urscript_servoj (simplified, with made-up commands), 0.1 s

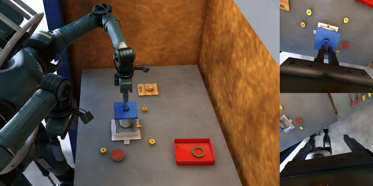R joints 132 53 -95 125 -53 99 -106, 299 -186 366, 0 0 -100, 0 -100 0, 110. L joints 106 55 -103 119 -82 86 -102, 390 215 201, -1 0 -100, 27 -96 0, 13. Torso joints 447. Base. Camera 610 -768 1105, -12 74 -66, 98 17 2
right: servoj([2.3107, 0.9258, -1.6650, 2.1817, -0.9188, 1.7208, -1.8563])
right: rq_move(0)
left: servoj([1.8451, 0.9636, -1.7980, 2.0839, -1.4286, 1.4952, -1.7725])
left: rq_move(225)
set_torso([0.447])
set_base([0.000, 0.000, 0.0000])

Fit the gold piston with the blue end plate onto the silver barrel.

right: servoj([2.3110, 0.9273, -1.6648, 2.1832, -0.9188, 1.7207, -1.8560])
left: servoj([1.8483, 0.9632, -1.7954, 2.0845, -1.4254, 1.4983, -1.7717])
left: rq_move(255)
set_base([0.000, 0.000, -0.0002])
